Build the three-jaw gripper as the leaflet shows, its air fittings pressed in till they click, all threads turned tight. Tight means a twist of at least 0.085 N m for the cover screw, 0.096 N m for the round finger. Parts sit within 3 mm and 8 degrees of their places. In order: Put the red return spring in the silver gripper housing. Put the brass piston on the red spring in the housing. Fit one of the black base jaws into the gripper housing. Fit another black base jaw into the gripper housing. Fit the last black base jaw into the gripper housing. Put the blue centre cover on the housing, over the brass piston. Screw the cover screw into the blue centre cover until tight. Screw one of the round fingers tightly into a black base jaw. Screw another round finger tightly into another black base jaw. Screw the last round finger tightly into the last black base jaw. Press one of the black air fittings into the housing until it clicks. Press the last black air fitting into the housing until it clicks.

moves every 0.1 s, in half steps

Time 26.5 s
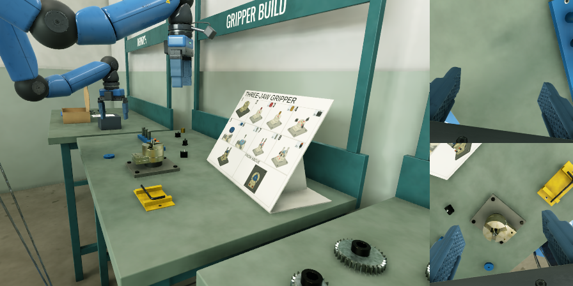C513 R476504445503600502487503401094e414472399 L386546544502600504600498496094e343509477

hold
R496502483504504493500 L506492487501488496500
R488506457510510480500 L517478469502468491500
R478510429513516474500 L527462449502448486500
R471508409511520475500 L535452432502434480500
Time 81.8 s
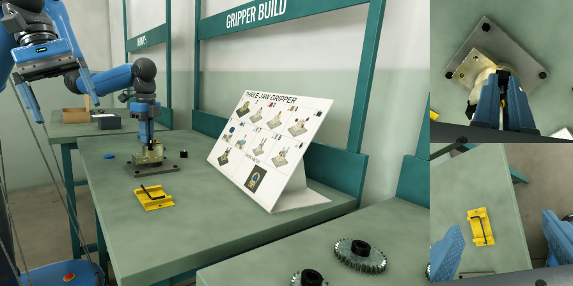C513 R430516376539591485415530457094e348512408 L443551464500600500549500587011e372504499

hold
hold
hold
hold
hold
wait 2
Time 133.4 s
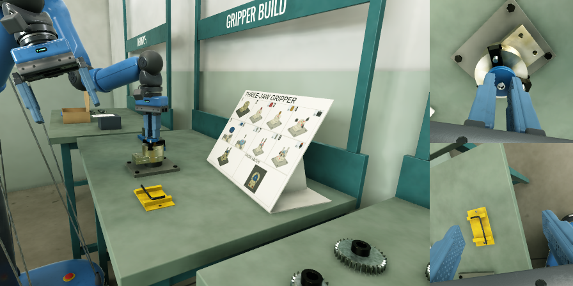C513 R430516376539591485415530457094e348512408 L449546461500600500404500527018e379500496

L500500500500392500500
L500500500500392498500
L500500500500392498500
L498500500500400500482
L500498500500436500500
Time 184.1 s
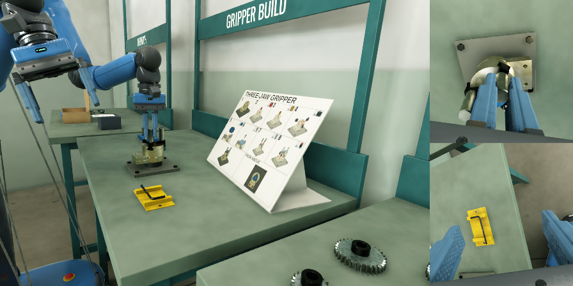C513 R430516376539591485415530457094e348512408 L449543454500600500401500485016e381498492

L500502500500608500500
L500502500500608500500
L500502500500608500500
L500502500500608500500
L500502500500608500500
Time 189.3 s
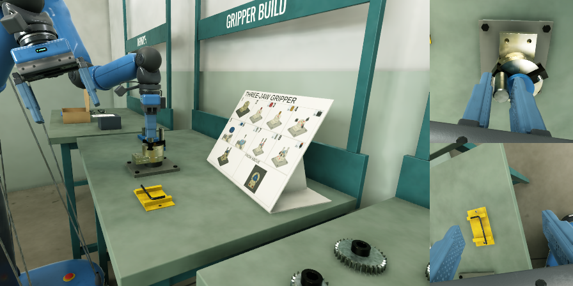C513 R430516376539591485415530457094e348512408 L449544454500600500454499589025e381498492

L500500500500390500500
L500500500500390498500
L500498500500390498500
L498498500498392500500
L498500500498392500500
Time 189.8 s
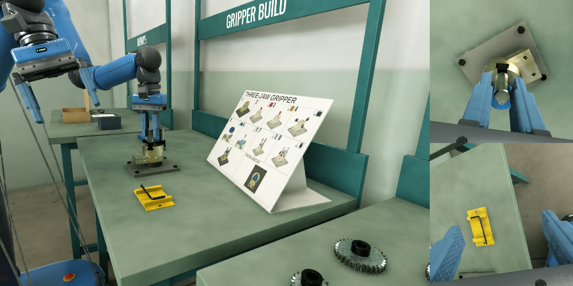C513 R430516376539591485415530457094e348512408 L449544454500600500400500504025e381498492

L500500500500398500475
L500500500500434500500
L500500500500474500500
L500500500500494500500
hold
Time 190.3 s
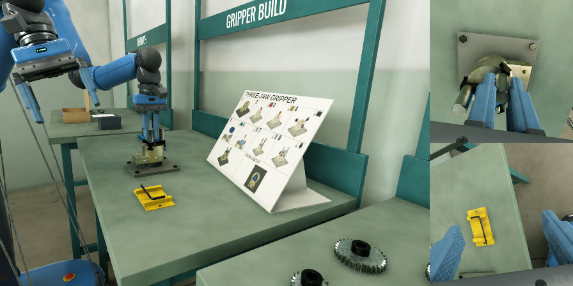C513 R430516376539591485415530457094e348512408 L449544454500600500411500455016e381498492

hold
hold
hold
L500498500500546500500
L500498500500592500500
L500500500500608500500
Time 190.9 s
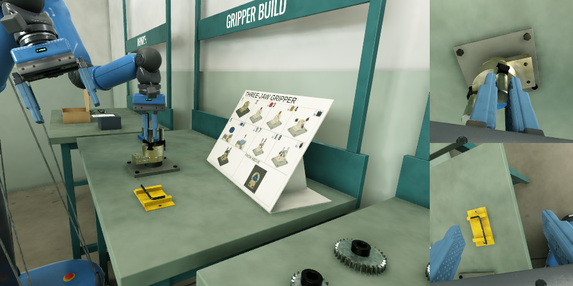C513 R430516376539591485415530457094e348512408 L449544454500600500400500498016e381498492

L500500500500610500500
L500500502500610498500
L500500502500610500500
L502500500500608500500
L502500500500610500500
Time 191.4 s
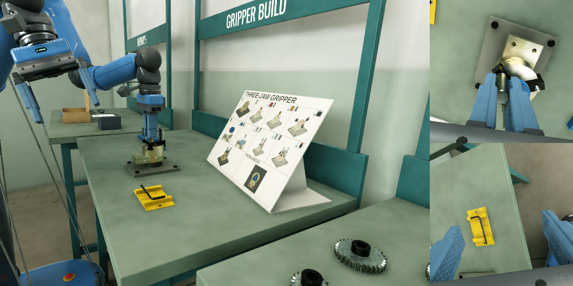C513 R430516376539591485415530457094e348512408 L449544454500600500447500585016e381498492

L502500500500610498500
L502500500500610498500
L502500500500610500500
L502500500500608500500
L500500500500610498500
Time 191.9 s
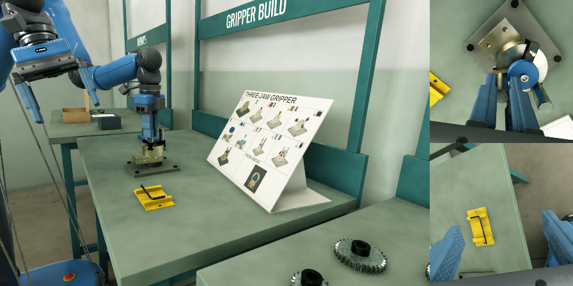C513 R430516376539591485415530457094e348512408 L449544454499600500547501588016e381498492

L500500500500610498500
L500500500500610500500
L500500500500610500500
L500500500500608498500
L500500500500608498500
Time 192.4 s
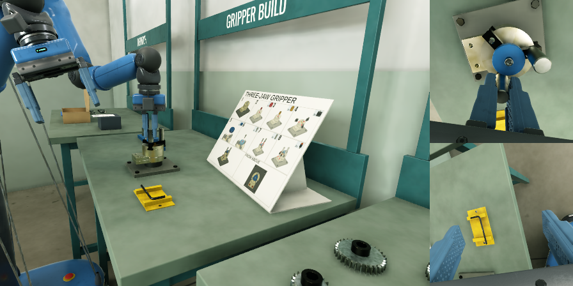C513 R430516377539591485415530457094e348512408 L449544454500600500600500504016e381498492

L500500500500610500500
L500500500500610500500
L500500500500610500500
L500500500500610500500
L500500500500610500500
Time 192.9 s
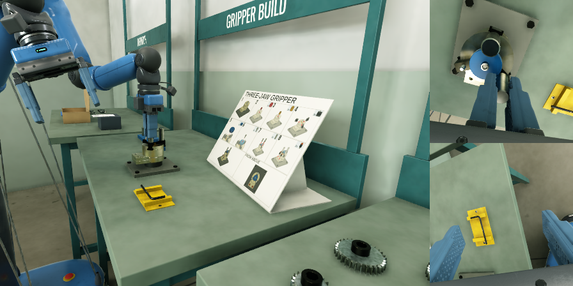C513 R430516376539591485415530457094e348512408 L449544454500600500554500416016e381498492

L500500500500610500500
L500500500500610500500
L500500500500602500510
L500500500500566500509
L500500500500526500500
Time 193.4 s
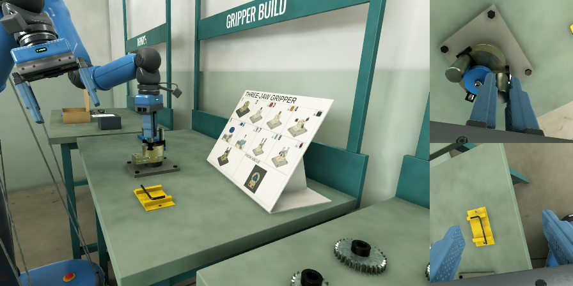C513 R430516377539591485415530457094e348512408 L449544454500600500475500403016e380498492

hold
hold
hold
hold
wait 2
L500498500500454500500
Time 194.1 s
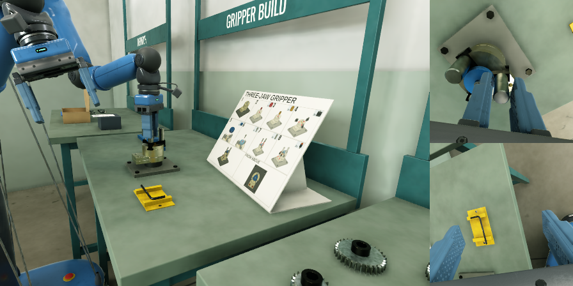C513 R430516376539591485415530457094e348512408 L449544454500600500479500402025e380498492

L500498500500408500500
L500500500500392500500
L500500500500390500500
L500498500500390500500
L500498500500392500500
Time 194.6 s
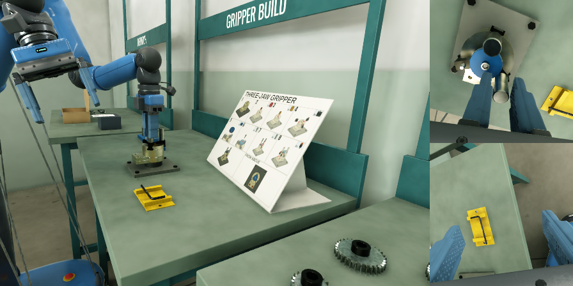C513 R430516376539591485415530457094e348512408 L449544454500600500573500432025e381498492

L500500500500392500500
L500500500500390500500
L500498500500390500500
L500498500500390498500
L500500500500392500500
